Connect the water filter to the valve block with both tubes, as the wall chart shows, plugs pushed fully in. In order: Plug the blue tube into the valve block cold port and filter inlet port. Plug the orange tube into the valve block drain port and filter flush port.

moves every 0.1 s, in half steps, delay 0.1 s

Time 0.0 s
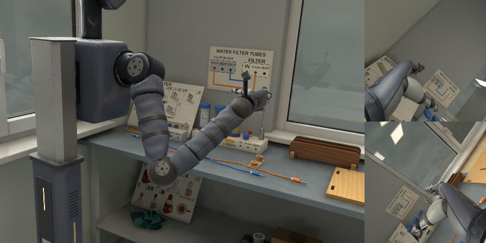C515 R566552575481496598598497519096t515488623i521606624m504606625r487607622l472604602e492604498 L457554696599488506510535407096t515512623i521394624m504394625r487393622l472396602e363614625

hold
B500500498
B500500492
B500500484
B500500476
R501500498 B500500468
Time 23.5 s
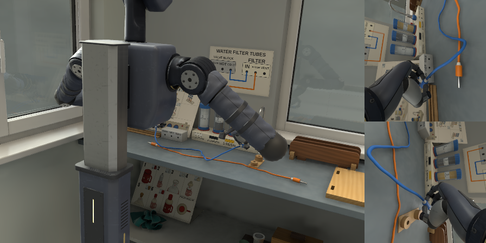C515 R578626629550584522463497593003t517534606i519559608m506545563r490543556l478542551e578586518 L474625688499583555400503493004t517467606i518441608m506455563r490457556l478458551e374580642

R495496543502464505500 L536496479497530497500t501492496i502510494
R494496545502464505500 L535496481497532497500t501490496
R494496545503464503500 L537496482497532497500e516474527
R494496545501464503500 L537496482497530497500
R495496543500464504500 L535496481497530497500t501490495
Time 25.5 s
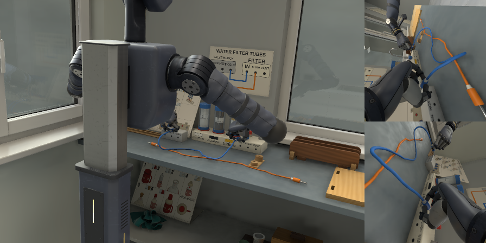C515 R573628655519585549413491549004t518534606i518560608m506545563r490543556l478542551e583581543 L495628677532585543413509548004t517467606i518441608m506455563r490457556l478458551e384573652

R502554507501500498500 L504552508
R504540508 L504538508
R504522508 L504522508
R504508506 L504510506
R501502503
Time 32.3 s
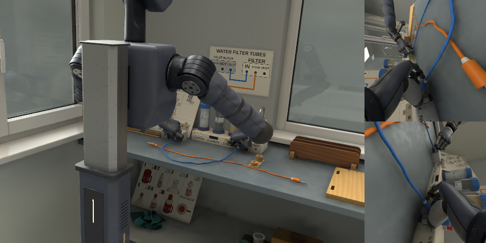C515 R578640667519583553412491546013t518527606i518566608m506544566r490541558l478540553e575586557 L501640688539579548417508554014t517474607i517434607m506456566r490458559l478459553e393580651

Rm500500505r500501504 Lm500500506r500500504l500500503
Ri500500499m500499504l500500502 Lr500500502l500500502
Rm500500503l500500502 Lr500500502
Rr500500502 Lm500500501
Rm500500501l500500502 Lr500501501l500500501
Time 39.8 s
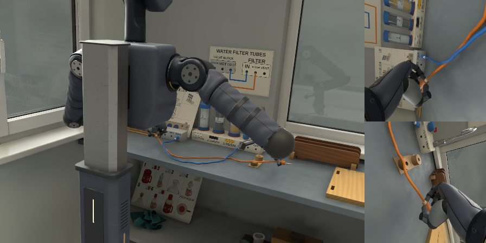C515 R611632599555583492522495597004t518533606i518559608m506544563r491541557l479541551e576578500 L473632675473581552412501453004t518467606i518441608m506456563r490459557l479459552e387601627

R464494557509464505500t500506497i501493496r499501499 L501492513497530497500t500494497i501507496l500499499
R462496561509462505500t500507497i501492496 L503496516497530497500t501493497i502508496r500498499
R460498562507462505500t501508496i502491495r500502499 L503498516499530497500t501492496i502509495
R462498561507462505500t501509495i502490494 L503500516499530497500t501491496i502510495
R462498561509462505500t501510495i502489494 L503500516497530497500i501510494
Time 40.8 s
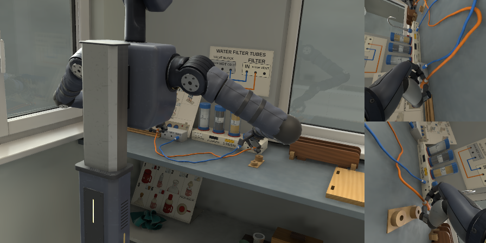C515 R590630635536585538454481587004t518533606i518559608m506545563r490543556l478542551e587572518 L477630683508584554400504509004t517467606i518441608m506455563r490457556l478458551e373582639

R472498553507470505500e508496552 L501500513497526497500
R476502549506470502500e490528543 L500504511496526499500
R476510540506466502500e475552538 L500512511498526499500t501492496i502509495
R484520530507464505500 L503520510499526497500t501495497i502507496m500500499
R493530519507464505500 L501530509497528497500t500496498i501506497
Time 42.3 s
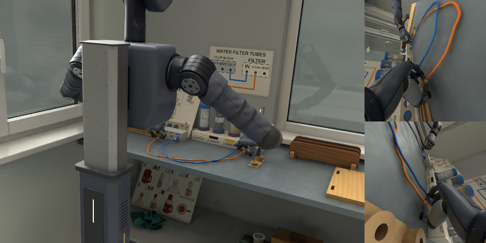C515 R582640653503580559417469546004t518533606i518559608m506545563r490543556l478542551e579587544 L479640689533584543413509549004t517467606i518441608m506455562r490457556l478458551e378574648

hold
R499498504 L503498503
R499498508 L504498506
R500500513 L505500508
R500500513 L507500511
R502500511 L507500511
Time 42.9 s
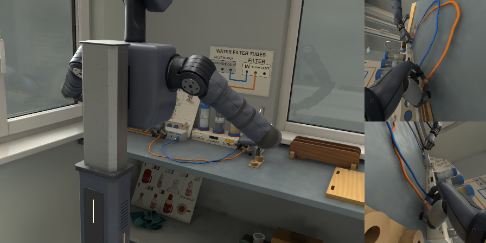C515 R582640655503581559417469546004t518533606i518559608m506545563r490543556l478542551e578587546 L480640691533584543413509549004t517467606i518441608m506455562r490457556l478458551e379575649

R507500511 L505500508
R507500509 L504500506
R504498508 L504500506
R502500505
hold
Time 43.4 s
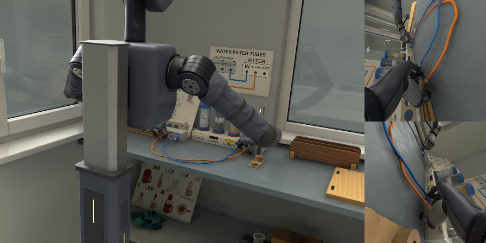C515 R583640658503581559417469546004t518533606i518559608m506545563r490543556l478542551e577587549 L482640693533584543413509549004t517467606i518441608m506455562r490457556l478458551e381575649

Rt499503499
Rt499504499i501493497
Rt499503499i501494497
hold
R502500501498498499500t500506497i502492496m500500501r500500501l500500501 L499500502500502500500t500494497i501508496m500500501l500500501
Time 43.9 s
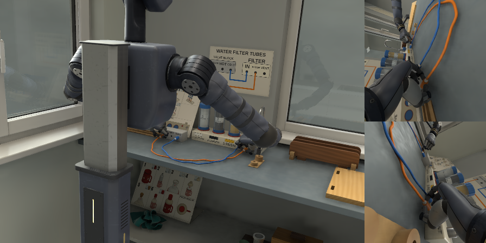C515 R583640658503580559417469546004t518533606i518559607m506545563r490543556l478542551e577587549 L481640693533584543413509549004t517467606i518441608m506455562r490457556l478458551e381575649

R505500504497492501500t500509495i502489494 L500500506503506499500t501491495i502510494
R508498507497488501500 L501502509503506497500i502511494
R509496510t500511495i502487493r500500499 L505502510503504499500t501490496
R508498514498496499500t501514493i503485491m500500499l500500499 L507500511t501487494i503514492l501500500
R510498514t501516492i504483489 L507498515t501485493i503516491
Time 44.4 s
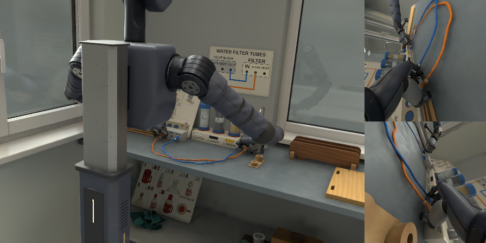C515 R584640658499582558414469541003t518533606i518559607m506545563r490543556l478542552e577586554 L482640694535583543415509552004t518467606i518441607m506455563r490457556l478458551e382577649

R510500514t501518490i504481487 L508500518t501483491i504517489
R509500516t501520489i504480486 L507500515t501481489i504519487
R511498517t502521488i505479485 L507498515t501478487i504521485
R512498519t501521488 L510500519
R515500523 L511500521
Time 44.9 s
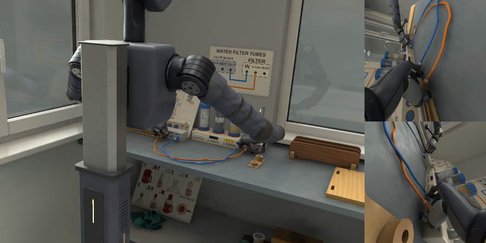C515 R585640660498582557414470541003t519534605i519559607m506545562r490543556l478542551e576585558 L483640696535583543415509553003t518466606i519441607m506455563r490457556l478458551e385577650

R516500525 L512498526t501478487
R515500523t502521487i505480486 L513498528
R515500523 L514500526
R513500522 L511498523
R513498522 L511498521
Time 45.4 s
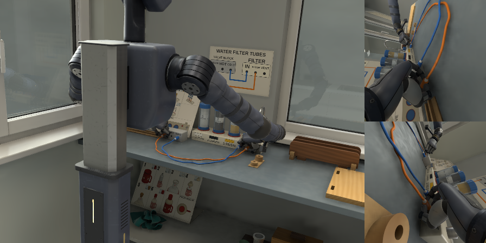C515 R586640663498582557414470540002t520535604i518559607m506545562r490543556l478542551e575584563 L484640698535583543415509553003t519466606i519441607m506455563r490457556l478458551e387578650

R515498523 L511498523
R512498524 Lt501477486i504521486
hold
hold
R510498514 L505500515
R504498508 L500500506
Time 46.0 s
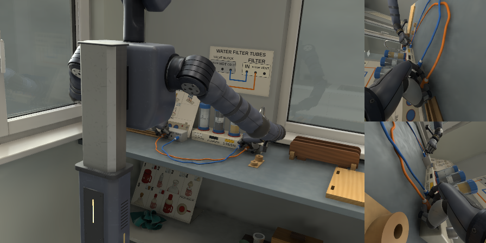C515 R587640663498582557413470540002t521535604i518559607m506545562r490543556l478542551e574583565 L484640698535583543416508553003t519466606i519441607m506455563r490457556l478458551e388578650

R500498500 L496500499e487490500
R498498495 L493500491e485490499
R498498495 Le490494498
hold
Rt501518490i505480487 Lt504478486i505522484
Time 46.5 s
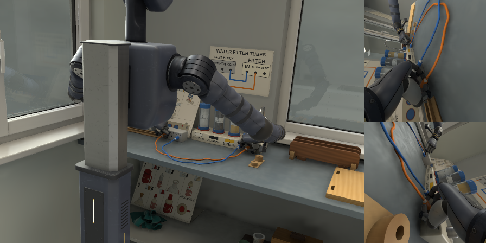C515 R587640663499582558414470541002t520535604i518559608m506545562r490543556l478542551e576584560 L484640698535583543415509552003t517465606i518441608m506455563r490457556l478458551e385577650

Rt500514493i503484490m500501499r499501499 L498498493
Rt500509496i502489494r500501499l500501499 Lt503483490i504518489
Rt500503498i501496498m500500499r500500499l500501500 Lt501494497i501507497
Rt500500499i499500500m500499501r500499501l500500501 Lt500501500i500499500
Rt501498500i500502500r500499501l500499501 Lt500502500i500498500
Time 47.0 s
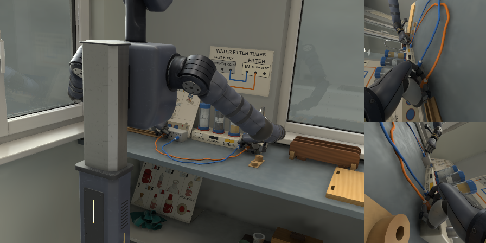C515 R586640662498582557414470541003t519534605i518559608m506546562r490544555l478542550e576584560 L484640698535583543415509552003t517466606i518441609m506455563r490457556l478458551e385577650

Rt501497500i500502499 Lt500503501i500497499
Rt501496500i500503499 Lt500504501i500496499
Rt499493502i499506500m500499505r500498503l501499503 Lt500507501i499494499m500501505r500501502l501502502
Rt497494501i499505500m500498507r500498506 Lt500504500i499496500m500502507r500502506l500501503
Rt497498501i499504500m500498507r500500505l501499503 Lt501501499m500502508r500501504l501502505
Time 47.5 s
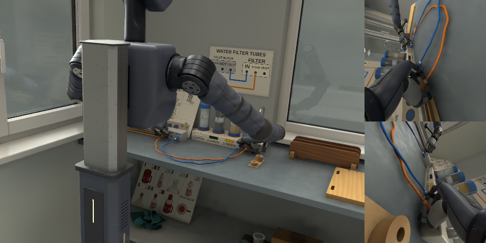C515 R586640662498582558414470541010t520529605i518564607m506544564r490542557l477541551e576584560 L483640697535583543415509552011t517471608i518435608m506456564r490457557l479458552e385577650

Ri500502500m500500506r500500503l501499505 Lm500500506r500501503l500501503
R501498498t499496500i499506500m500501505r500500502 L500498500t500503499i500496499m500499504r500502503
R503490497t499490501i499512500r500500502l500500503 L500490500t498511500i499488499r500502504l500500502
R504480495t498489501r500500502l500500502 L498478499t498511501
R500462487496502499500i499506500r500500502e524484469 L493462491497500501500t499508500m500500501r500500502
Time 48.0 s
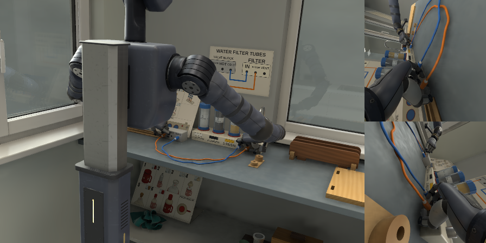C515 R587639662499582557414470541020t517523607i517573608m506543574r490541563l479540558e576584559 L483640697535583543415509552019t517476607i517429608m506456573r490461563l478460556e385576650

R496448477491502495500t500497500r500500502e537474452 L484448479496500505500t500503500r500499501l500500502
R484436464488502491500e541466441 L479438464492498510500r500499501
R472434454483502489500r500499501l501499501e541456436 L474436454491498512500
R469436450481502489500r500499501e539448446 L472438449489498511500
R470442455482500491500 L473444452489498511500l501501501
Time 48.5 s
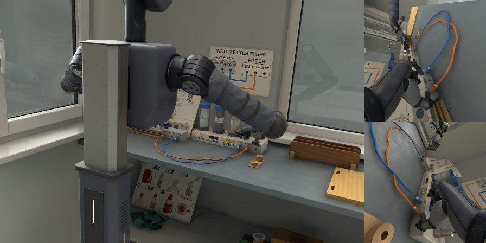C515 R584625654505587549413480545031t516515607i516579608m506544574r490541565l479539559e585576546 L479625690529587540414506551030t516484607i516421607m506456574r490460566l478460559e376566652

R476456466485500494500 L481456465492500510500
R485472477491500497500 L489472479493500506500
R493486489494500498500 L495488490
R499496497498500499500 L499496497
L500500500499500502500
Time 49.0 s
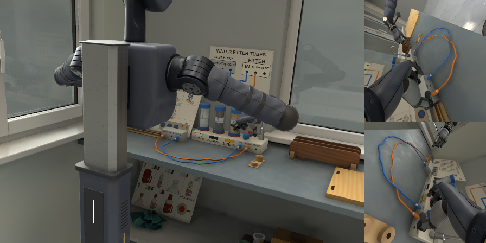C515 R579615645511592539413491548031t516515607i516579608m506544574r490540566l479539560e590568539 L474615681523591534413503550031t516484607i516421607m506456574r490460566l479461560e371559651

L500500500
hold
hold
hold
hold
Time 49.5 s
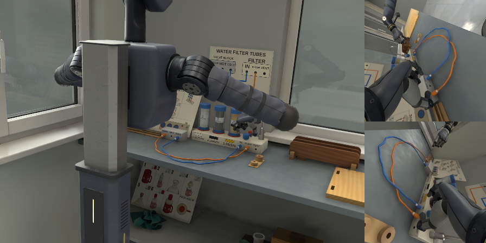C515 R579615645511592539413491548031t516515607i516579608m506544574r490540566l479539560e590568539 L474615681522591534413503550031t516484607i516421607m506456574r490460566l479461560e371559651

hold
hold
hold
hold
hold
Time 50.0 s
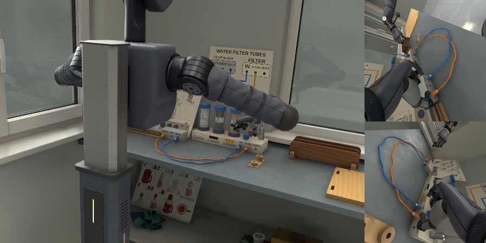C515 R579615645511592539413491548031t516515607i516579608m506544574r490540566l479539560e590568539 L474615681522591534413503550031t516484607i516421607m506456574r490460566l479461560e371559651

done
